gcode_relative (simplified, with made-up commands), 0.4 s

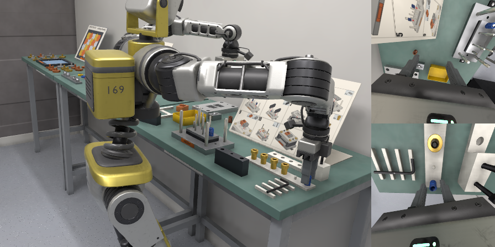R 428 -296 33, 0 0 -100, 88 47 0, 34. L 441 220 176, 0 0 -100, -98 -22 0, 68. Base. Camera -265 -1011 488, 38 87 -32, 92 -38 4

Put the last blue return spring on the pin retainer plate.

T1 G91 G1 X-0.1 Y-0.1 Z-0.4 A0.0 B0.0 C0.0 S8.0
